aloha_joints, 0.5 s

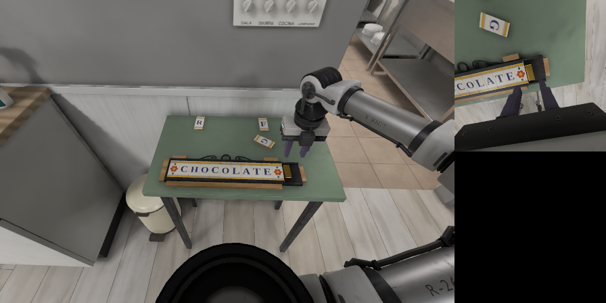R joints 79 104 -91 115 -77 83 -148, 655 -159 120, 0 0 -100, 6 -100 0, 36. Torso joints 607. Camera 247 7 594, 64 5 -77, 8 -100 0
[1.379, 1.822, -1.582, 2.004, -1.350, 1.457, -2.587, 0.33, 0.607]

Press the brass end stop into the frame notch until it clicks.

done
